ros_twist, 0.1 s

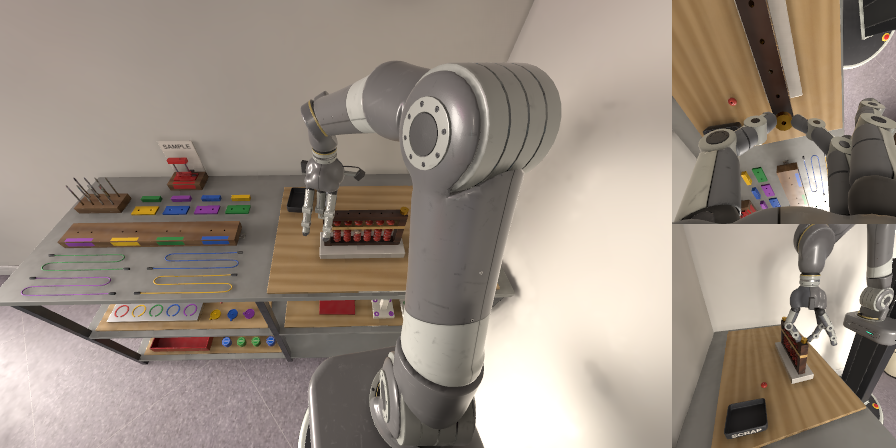R 561 88 217, -1 0 -100, -91 42 1, 19, tips 0 -22 175, 30 105 172, 0 20 177, -30 98 176. Base. Camera 17 145 774, 65 -10 -76, -15 -99 0

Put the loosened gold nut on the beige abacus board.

twist: {linear: {x: 0.000, y: 0.001, z: 0.033}, angular: {x: 0.00, y: 0.00, z: 0.04}}
gripper: {position: 0.004}
thumb: {thumb_x: 0.000, thumb_y: 0.000, thumb_z: 0.000}
index: {index_x: 0.000, index_y: 0.000, index_z: 0.000}
middle: {middle_x: 0.000, middle_y: 0.000, middle_z: 0.000}
ring: {ring_x: 0.000, ring_y: 0.000, ring_z: 0.000}
cmd_vel: {linear: {x: 0.000, y: 0.000}, angular: {z: 0.00}}
